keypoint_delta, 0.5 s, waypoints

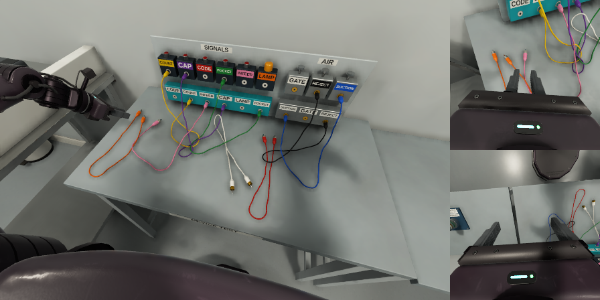R 442 201 113, 0 100 0, -97 0 24, 110. L -370 453 522, 41 76 49, 77 0 -64, 23. Base. Head 14 52. Camera 582, 0 79 62, 100 0 0

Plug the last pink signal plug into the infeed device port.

R501500500499501501499500501 L564616577501499501501499501 B500500500 E500500
